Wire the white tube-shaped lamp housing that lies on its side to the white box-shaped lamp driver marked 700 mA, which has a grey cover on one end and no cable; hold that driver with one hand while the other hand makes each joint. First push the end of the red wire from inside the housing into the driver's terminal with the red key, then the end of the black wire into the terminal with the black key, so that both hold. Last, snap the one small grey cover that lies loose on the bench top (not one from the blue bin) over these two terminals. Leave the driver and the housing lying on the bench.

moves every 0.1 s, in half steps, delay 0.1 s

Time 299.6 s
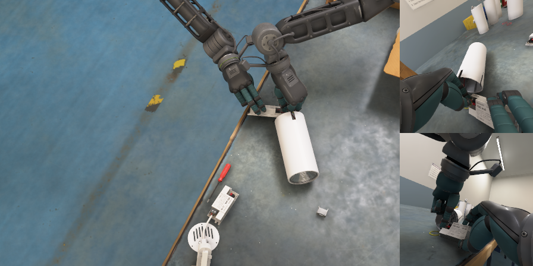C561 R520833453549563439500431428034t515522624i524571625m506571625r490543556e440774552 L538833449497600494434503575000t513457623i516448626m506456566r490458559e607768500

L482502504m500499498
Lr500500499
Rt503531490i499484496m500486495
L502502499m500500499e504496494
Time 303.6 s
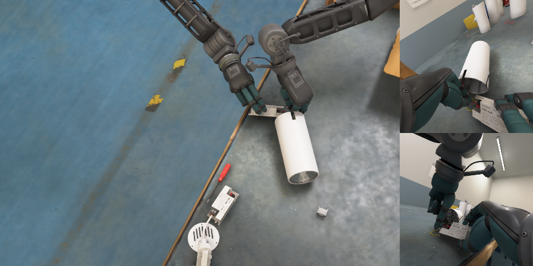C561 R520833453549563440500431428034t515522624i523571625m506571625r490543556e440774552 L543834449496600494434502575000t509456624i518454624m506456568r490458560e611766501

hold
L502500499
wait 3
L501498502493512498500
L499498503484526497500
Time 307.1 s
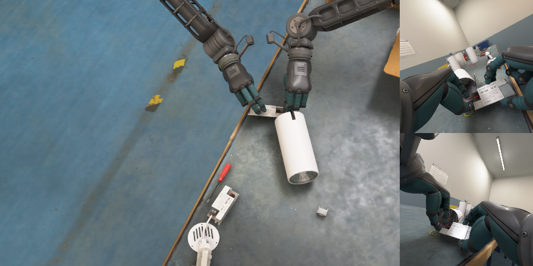C561 R520833453549563440500431428034t515522624i523571625m506571625r490543556e440774552 L540833451484589458497542591004t515467625i516440625m506456574r490460566e625756505

hold
Lt500495500i501505500
Lt500495500i501506500
Lt500495500i501505500
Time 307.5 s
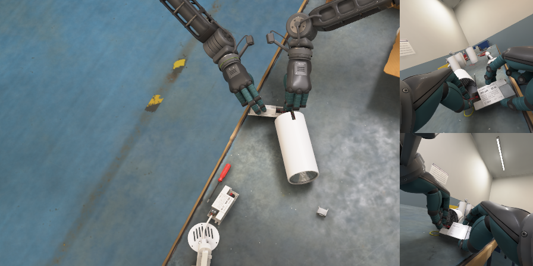C561 R520833453549563440500431428034t515522624i523571625m506571625r490543556e440774552 L540832450484589458497542591000t515462625i516445626m506456574r490460566e626756505

Lt500495500i501506499
Lt500494500i501507498
Lt500494499i500503499
L500502500t501495498i501506498m500500499
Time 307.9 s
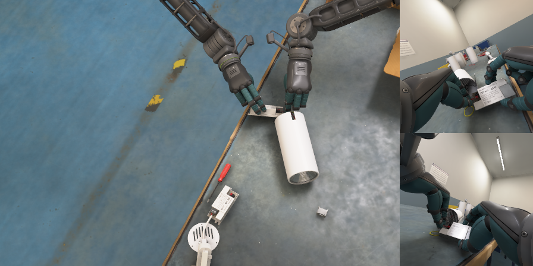C561 R520833453549563440500431428034t515522624i523571625m506571625r490543556e440774552 L540832450484589458497542591000t515459626i517448626m506456574r490460566e626756505

L499506498t501494497i501507498m500500497r500500498
L499508496r500500497
Lt501492498m500500497
Li501505498m500500497r500500497
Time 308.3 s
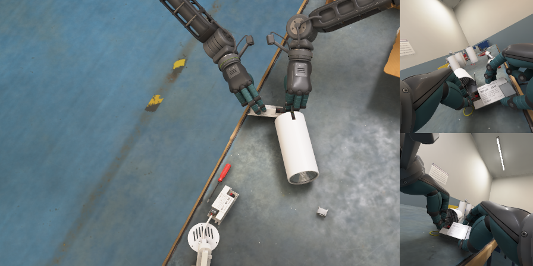C561 R520833453549563440500431428034t515522624i523571625m506571625r490543556e440774552 L540834450484589458497542591000t515459625i517450625m506456571r490460563e625757505

Lm500500497r500499498
Lr500499498
hold
hold
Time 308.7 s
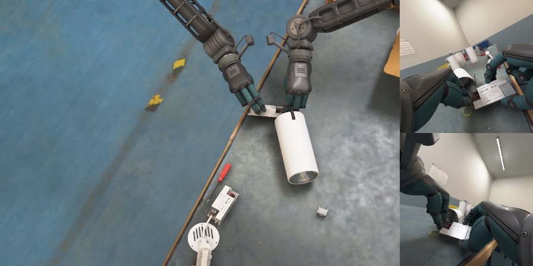C561 R520833453549563440500431428034t515522624i523571625m506571625r490543556e440774552 L540834450484589458497542591000t515457625i517449625m506456569r490459561e625757505

L500500500509490508500
L501500497516480516500
L501498497519474519500e496498493
L501498497519474519500t501494498
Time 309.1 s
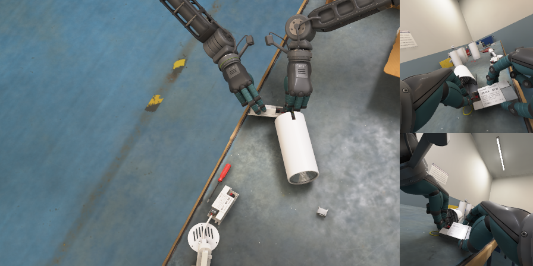C561 R520833453549563440500431428034t515522624i523571625m506571625r490543556e440774552 L540834450480591464483533593000t514458625i517448626m506456568r490459561e625757504

L501498497521474518500
L503498497521474518500
L503498497521474518500
L503500497519474519500
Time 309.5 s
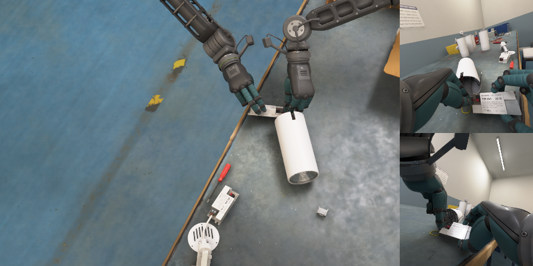C561 R520833453549563440500431428034t515522624i523571625m506571625r490543556e440774552 L540833450474593473463516591000t514458625i517449625m506456568r490459561e624757504

L501500497519474519500
L502500499519474519500
L502500499521476518500
L502502499521476518500
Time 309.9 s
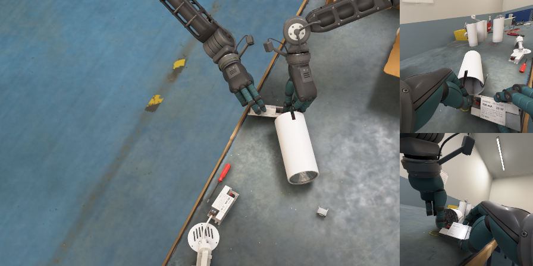C561 R520833453549563440500431428034t515522624i523571625m506571625r490543556e440774552 L540833450468592479448501585000t515457625i517449625m506456568r490459561e624757504

L501500497521474518500
L502500499518476517500
L502500499512484511500
hold
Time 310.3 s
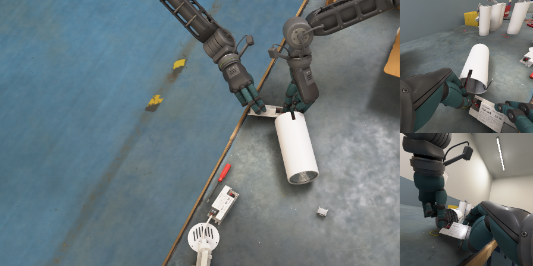C561 R520833453549563440500431428034t515522624i523571625m506571625r490543556e440774552 L540833450459590486435482574000t514457625i517449625m506456568r490459561e624757504

hold
L500500500500500500500
L500500500
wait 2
L494500500
L490500501e494502494
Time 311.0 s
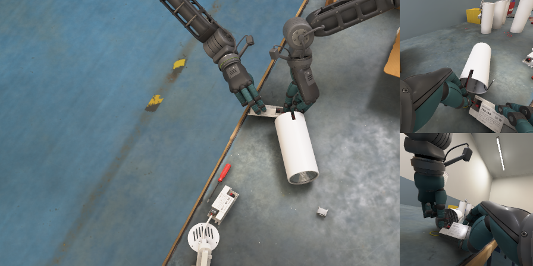C561 R520833453549563440500431428034t515522624i523571625m506571625r490543556e440774552 L540833450459590486434481573000t514457625i517450625m506456568r490459561e624757504

hold
hold
Li501507498
Lt502493498i501508497m500500499r500500499
